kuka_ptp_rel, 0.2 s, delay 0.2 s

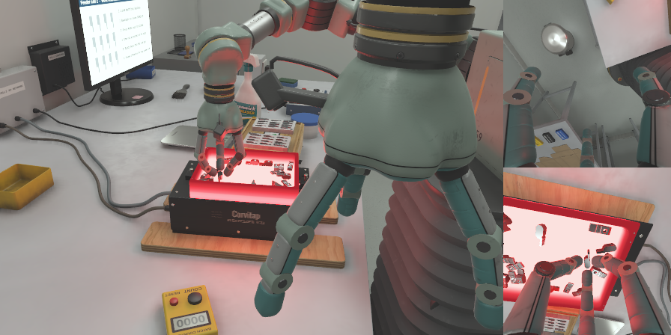R joints 110 19 -121 79 -90 84 -130, 572 -116 143, 0 0 -100, 92 -39 0, 17, tips 0 -17 147, 14 8 146, -14 8 147. L joints 136 65 -110 105 -117 135 -100, 399 390 326, 0 0 -100, 0 -100 0, 142, tips 0 82 147, 71 -41 147, -71 -41 147. Torso joints 310. Base. Camera 477 626 517, 4 -89 -45, -100 -5 2

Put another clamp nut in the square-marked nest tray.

R: PTP_REL {A1 -0.02, A2 -0.02, A3 0.00, A4 -0.05, A5 0.01, A6 0.01, A7 -0.03}
R: GRIP(0.3)
R: SET_thumb({thumb_x 0.0, thumb_y 5.4, thumb_z 0.1})
R: SET_index({index_x -3.3, index_y -2.4, index_z 0.6})
R: SET_middle({middle_x 3.3, middle_y -2.2, middle_z 0.2})
